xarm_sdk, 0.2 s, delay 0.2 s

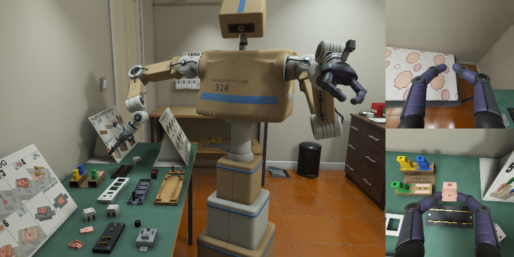R 264 -597 117, 30 -58 -76, -90 -44 -2, 25, tips 0 -21 145, 0 20 146. L 544 446 493, 85 27 -44, 40 -89 22, 11, tips 0 14 146, 0 -14 146. Base. Camera 1310 463 587, -85 -47 -24, -49 87 0
right.set_servo_cartesian([263.5, -597.2, 117.4, -178.7, -40.7, -64.5])
right.set_gripper_position(166)
right.move_thumb(0.0, -21.4, 145.4)
right.move_index(0.0, 19.8, 146.2)
left.set_servo_cartesian([544.3, 446.3, 492.8, 153.5, -60.5, 47.6])
left.set_gripper_position(74)
left.move_thumb(0.0, 13.7, 145.7)
left.move_index(0.0, -13.9, 146.2)
base.move(0.0, 0.0, 0.0)

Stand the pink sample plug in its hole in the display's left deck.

right.set_servo_cartesian([343.1, -588.7, 90.4, -178.6, -58.1, -64.2])
right.set_gripper_position(65)
right.move_thumb(0.0, -1.3, 137.0)
right.move_index(0.0, -11.2, 131.6)
left.set_servo_cartesian([544.4, 446.4, 492.7, 153.4, -60.5, 47.7])
left.set_gripper_position(75)
left.move_thumb(0.0, 13.2, 145.5)
left.move_index(0.0, -14.0, 146.1)
